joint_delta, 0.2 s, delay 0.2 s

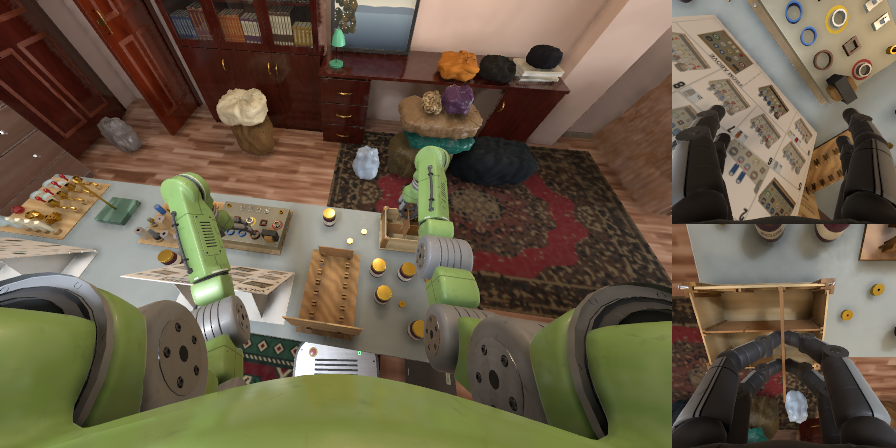R joints 8 19 42 37 43 -123 -49, 591 -265 162, -4 1 -100, 10 99 1, 0, tips 18 -7 146, 18 6 146, -18 5 145, -18 -7 145. L joints 24 -26 76 61 123 144 -129, 428 352 219, 0 0 -100, 67 -74 0, 126, tips 18 74 147, 18 -74 147, -18 -74 147, -18 74 147. Torso joints 836. Base. Camera 102 2 871, 52 1 -85, 2 -100 0

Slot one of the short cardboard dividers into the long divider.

R501481497522487526484501t500521488i500470480m500471482r500530481 L499502499498500500501500 B500500500
